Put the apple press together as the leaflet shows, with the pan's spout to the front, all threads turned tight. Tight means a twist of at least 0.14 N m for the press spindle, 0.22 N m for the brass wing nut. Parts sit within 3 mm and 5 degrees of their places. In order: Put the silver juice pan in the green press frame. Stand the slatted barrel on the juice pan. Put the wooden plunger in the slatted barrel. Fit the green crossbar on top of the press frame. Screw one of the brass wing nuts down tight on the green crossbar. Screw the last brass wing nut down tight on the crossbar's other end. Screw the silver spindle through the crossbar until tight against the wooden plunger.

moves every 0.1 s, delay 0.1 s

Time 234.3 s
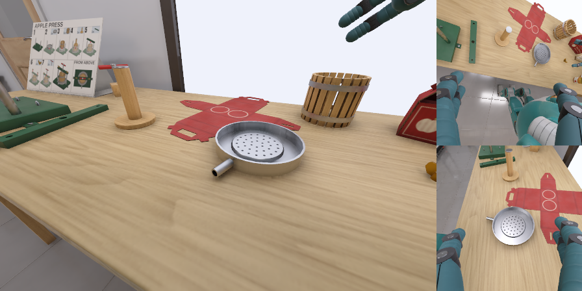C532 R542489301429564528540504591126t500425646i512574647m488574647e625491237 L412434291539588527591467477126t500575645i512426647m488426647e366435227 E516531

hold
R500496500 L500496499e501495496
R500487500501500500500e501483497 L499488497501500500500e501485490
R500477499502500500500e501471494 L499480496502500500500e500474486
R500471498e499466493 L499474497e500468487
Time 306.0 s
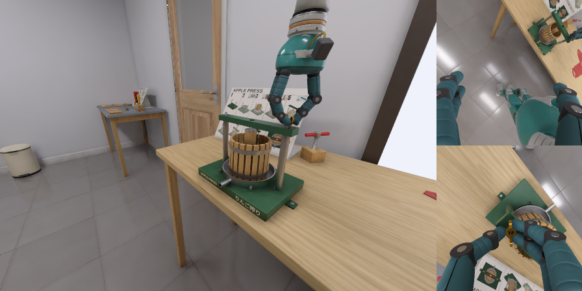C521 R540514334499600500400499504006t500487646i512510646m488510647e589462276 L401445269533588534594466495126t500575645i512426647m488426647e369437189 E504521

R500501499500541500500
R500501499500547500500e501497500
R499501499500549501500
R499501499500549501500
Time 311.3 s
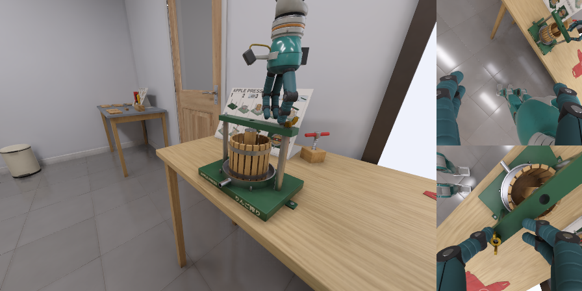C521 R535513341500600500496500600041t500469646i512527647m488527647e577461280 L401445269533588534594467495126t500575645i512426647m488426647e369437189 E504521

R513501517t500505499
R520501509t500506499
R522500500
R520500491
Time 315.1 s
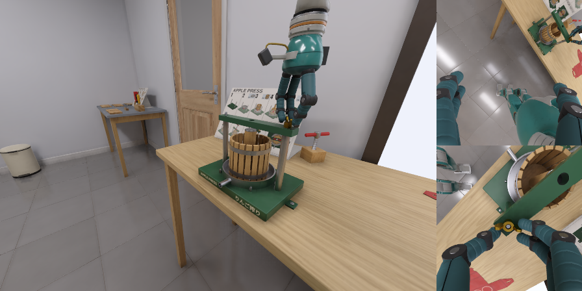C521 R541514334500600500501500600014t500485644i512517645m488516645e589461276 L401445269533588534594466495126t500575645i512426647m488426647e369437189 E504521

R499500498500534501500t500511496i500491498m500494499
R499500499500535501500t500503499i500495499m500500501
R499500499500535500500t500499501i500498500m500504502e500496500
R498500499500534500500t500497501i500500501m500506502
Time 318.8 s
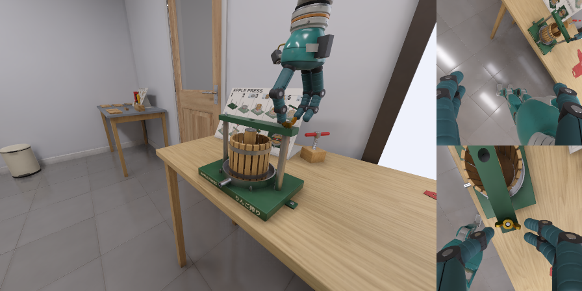C521 R541510332500600500591500542039t500472645i512528646m488528647e589458276 L401445269533588534594466495126t500575645i512426647m488426647e369437189 E504521

R510486493501494500500t500506499i500496499m500495499
R521495488504489500500t500511497i500492498m500491498
R532503482507483499500t500499500i500499500m500500501
R540506477509478498500i500502501m500503501
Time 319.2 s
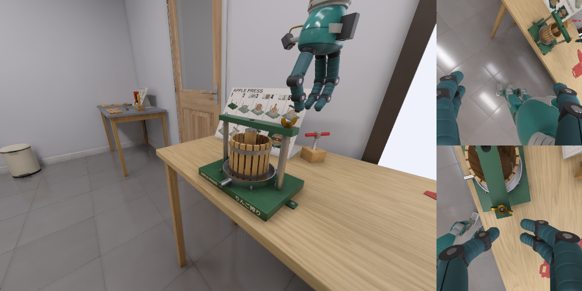C521 R550507327500600506582496557026t500479644i512522645m488522646e601457270 L401445269533588534594466495126t500575645i512426647m488426647e369437189 E504521

R544507473511475497500t500494502
R545508472511475494500e548497455
R546507473511475492500
R545507473510476490500
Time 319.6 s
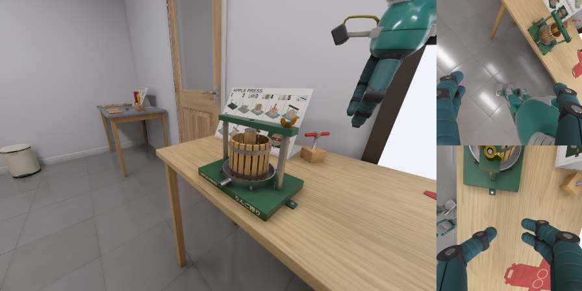C521 R570510316502597524554478581036t500473646i512526646m488526647e622457250 L401445269533588534594466495126t500575645i512426647m488426647e369437189 E504521

R544508473509477488500
R544508474507477485500
R544508474505478484500
R544508474502478483500
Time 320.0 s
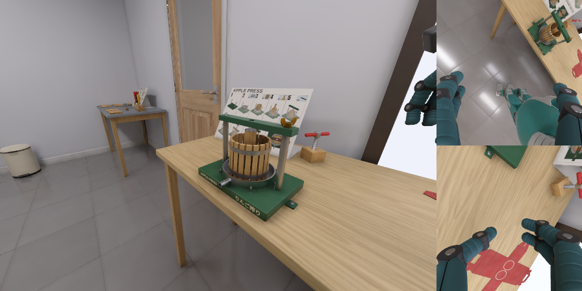C521 R587513306510592537522462590036t500473646i512526646m488526647e632455233 L401445269533588534594466495126t500575645i512426647m488426647e369437189 E504521

R545508473500478482500
R546508474497478482500
R545507474494479482500
R545507474491479483500
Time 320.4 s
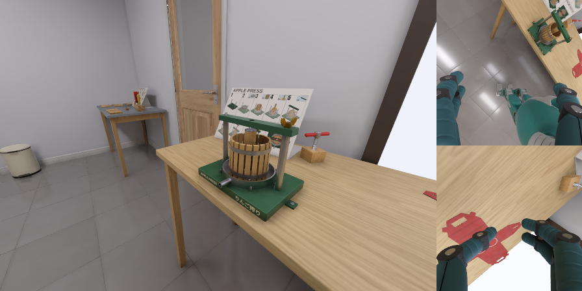C521 R607516294521589541481463591036t500473646i512526646m488526647e636449213 L401445269533588534594466495126t500575645i512426647m488426647e369437189 E504521

R546507475489479485500
R546507475487479487500
R547508475485478489500
R547507475484478491500
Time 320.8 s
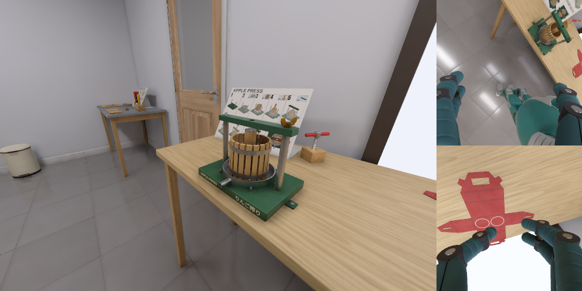C521 R630520281529590532443490581036t500473646i512526646m488526647e635442195 L401445269533588534594466495126t500575645i512426647m488426647e369437189 E504521

R546507475483477494500
R545507476483477498500e498498488
R546507476483477500500
R547506476485476502500
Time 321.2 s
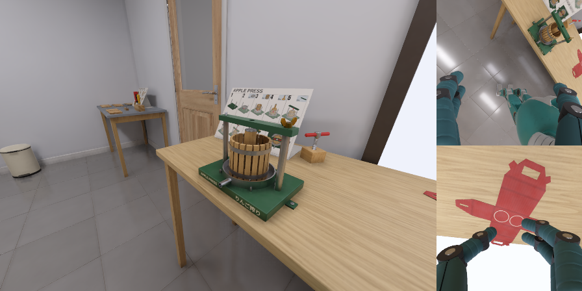C521 R651523270524596518418510557036t500473646i512526646m488526647e634440190 L401445269533588534594466495126t500575645i512426647m488426647e369437189 E504521

R546507475486475504500
R546507475487474506500
R546508475489474507500
R546507476491475508500
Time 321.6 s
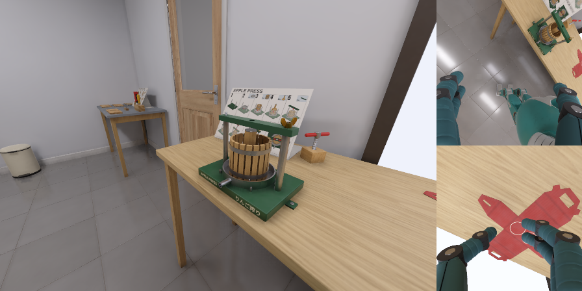C521 R671526258510599505403509521036t500473646i512526646m488526647e635442192 L401445269533588534594466495126t500575645i512426647m488426647e369437189 E504521

R543506477493476507500
R533505482496481505500
R523504487498487503500
R512502493499493501500
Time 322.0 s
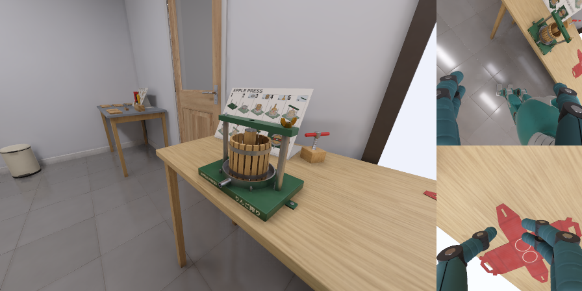C521 R685528250500600500400500492036t500473646i512526646m488526647e637447198 L401445269533588534594466495126t500575645i512426647m488426647e369437189 E504521

R504500498
R500500500500499499500
hold
hold
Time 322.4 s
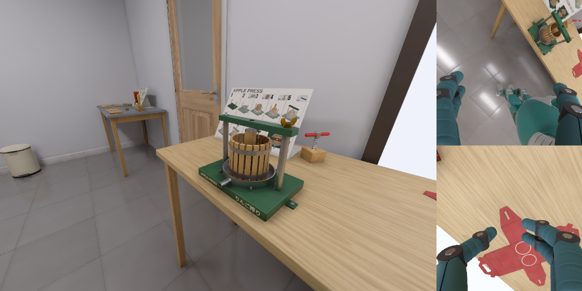C521 R686529250500600500401500490036t500473646i512526646m488526647e637447199 L401445269533588534594466495126t500575645i512426647m488426647e369437189 E504521

hold
B499499500
B497496500
B495492500
B494489500
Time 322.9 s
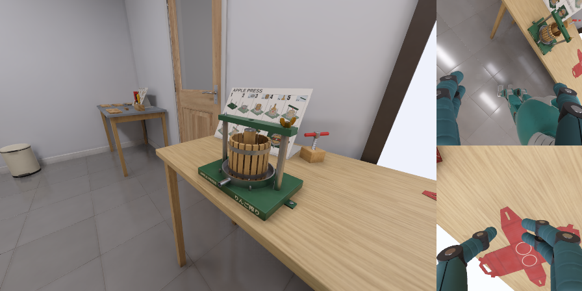C521 R686528250500600500401500490036t500473646i512526646m488526647e637447198 L401446269533588534594466495126t500575645i512426647m488426647e369437189 E504521

B492487500
B490484500
B488481500
B487479500
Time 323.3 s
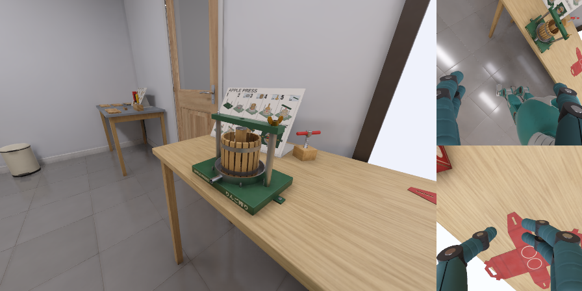C521 R686528250500600500401500490036t500473646i512526646m488526647e637447198 L401446269533588534594466495126t500575645i512426647m488426647e369437189 E504521

B485477500
B484474500
B482472500
B481470500
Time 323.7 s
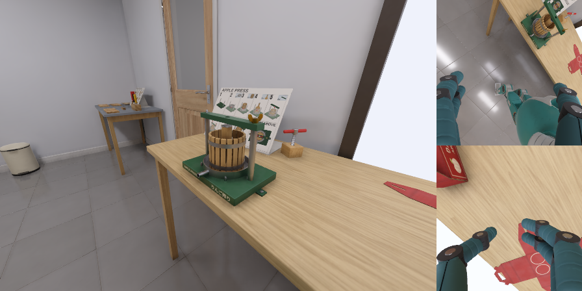C521 R686528250500600500401500490036t500473646i512526646m488526647e637447198 L401445269533588534594466495126t500575645i512426647m488426647e369437189 E504521

B480468500
R501500500 B479466501
B478465501
B477464500
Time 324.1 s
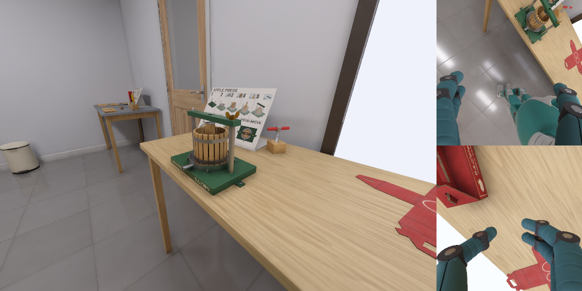C521 R686528250500600500401500490036t500473646i512526646m488526647e637447199 L401445269533588534594466495126t500575645i512426647m488426647e369437189 E504521

B477463500
B476462500
B476462500
B476461500
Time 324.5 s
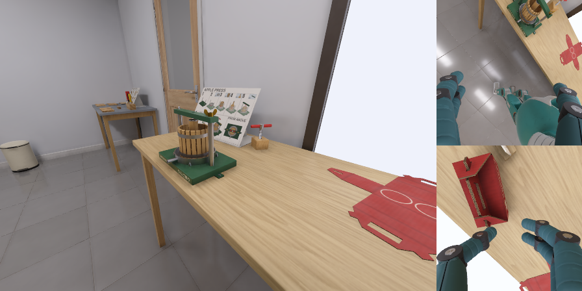C521 R686528250500600500401500490036t500473646i512526646m488526647e635447200 L401445269533588534594466495126t500575645i512426647m488426647e367437191 E504521

B476461500
B475461500
B476462500
B476462500
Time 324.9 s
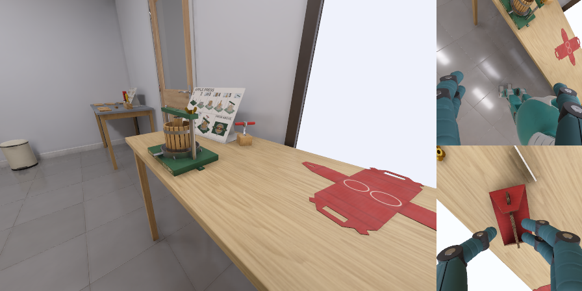C521 R686528250500600500401500490036t500473646i512526646m488526647e637447199 L401445269533588534594466495126t500575645i512426647m488426647e369437189 E504521

B477463500
B478465500
B478466500
B479467500
